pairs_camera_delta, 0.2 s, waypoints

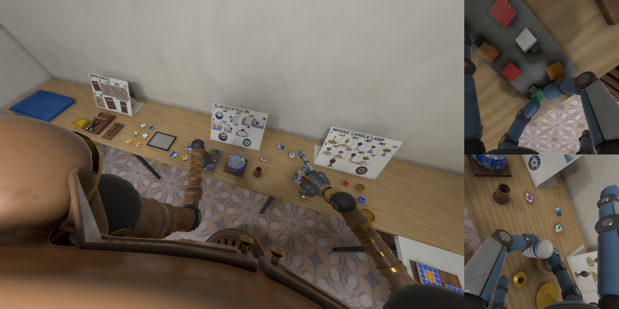R 382 112 862, -15 -26 95, 98 -17 11, 26, tips 0 -22 178, 127 0 173, 0 23 179, -116 0 177. L -203 100 1156, 0 54 84, 96 23 -15, 15, tips 0 17 163, 139 0 163, 0 -17 163, -136 0 166. Base. Head 18 57. Camera 1040, 0 -54 -84

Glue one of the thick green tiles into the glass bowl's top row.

R: position x=+1 y=-1 z=-1 rotation rx=-0.4 ry=+0.5 rz=+0.1 grip=-15 thumb thumb_x=+0 thumb_y=+9 thumb_z=-5 index index_x=+3 index_y=+0 index_z=-2 middle middle_x=+0 middle_y=-14 middle_z=-8 ring ring_x=+0 ring_y=+0 ring_z=+0 | L: position x=+0 y=-10 z=-15 rotation rx=-0.2 ry=+0.5 rz=+0.4 grip=-15 thumb thumb_x=+0 thumb_y=-2 thumb_z=-1 index index_x=-5 index_y=+0 index_z=+4 middle middle_x=+0 middle_y=+4 middle_z=-3 ring ring_x=-2 ring_y=+0 ring_z=-2 | base forward=+0 left=+0 turn_left=+0.0 | head pan=-1.0 tilt=+0.1
